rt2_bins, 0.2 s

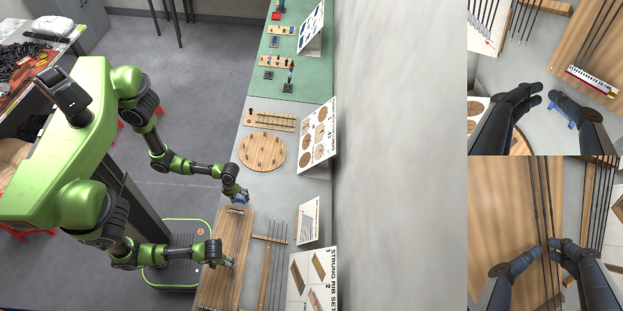R 398 -210 859, 49 -7 -87, 86 -13 50, 8, tips 0 -13 145, 12 13 146, -12 12 146. L 470 107 897, 54 -8 -84, -83 -20 -52, 8, tips 0 13 145, 12 -12 146, -12 -12 146. Base. Camera 474 -470 2178, -4 55 -83, 100 2 -3

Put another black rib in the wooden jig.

0 154 124 130 128 128 126 237 128 128 128 128 128 128 128 128 128 128 128 128 128 128 128 237 128 128 128 128 128 128 128 128 128 128 128 128
